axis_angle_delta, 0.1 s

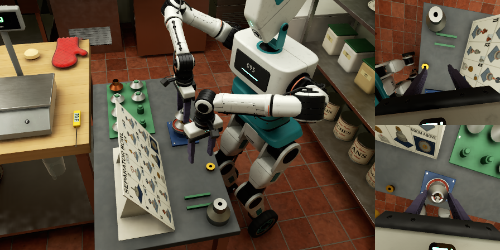R 407 -83 999, 0 0 -100, -21 -98 0, 66. L 482 161 1021, 0 0 -100, 100 -5 0, 68. Base. Camera 967 785 1953, -40 -59 -70, -85 53 4

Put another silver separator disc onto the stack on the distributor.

right position: 0.0 0.0 -1.7; rotation: -0.29 -0.82 0.50 0.1; gripper: 5.6
left position: 0.0 0.0 0.0
base: 0.0 0.0 0.0
